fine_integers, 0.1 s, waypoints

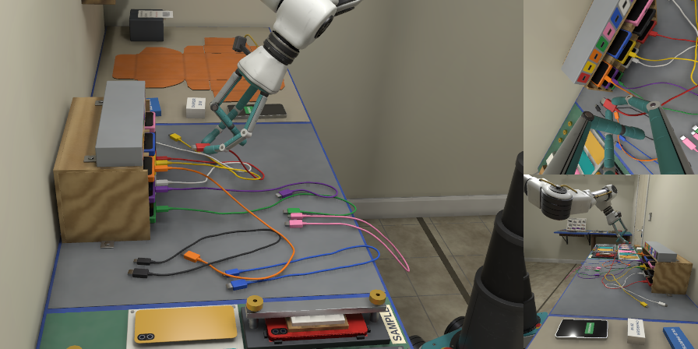R 688 -211 1038, 54 -18 -82, -77 27 -57, 39, tips 0 53 155, 12 1 199, -12 3 199. Base. Camera 1139 751 1596, -44 -74 -50, -87 48 5
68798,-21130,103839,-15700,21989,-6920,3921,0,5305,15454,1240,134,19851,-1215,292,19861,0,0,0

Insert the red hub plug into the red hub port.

75346,-23248,103311,-14961,22820,-6809,2388,0,5349,15447,-335,28,19362,439,60,19337,-13,-68,2
